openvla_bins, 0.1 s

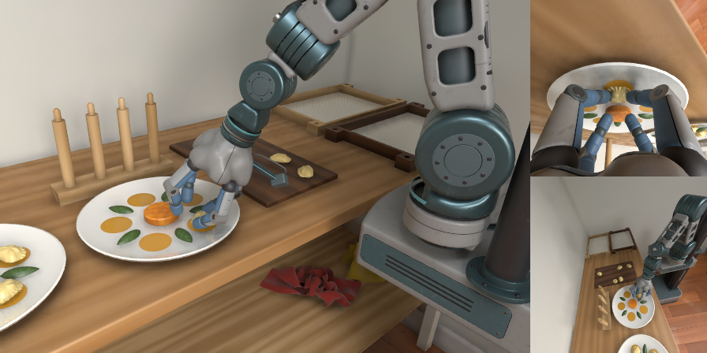R -124 54 763, -50 73 47, -74 -7 -66, 41, tips 0 -31 157, 30 0 157, 0 29 156, -28 0 156. Base. Camera 435, 4 -89 -45

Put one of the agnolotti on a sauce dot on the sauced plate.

127 126 128 128 128 128 100 128 120 129 135 128 129 128 136 129 120 128 129 128 128 128
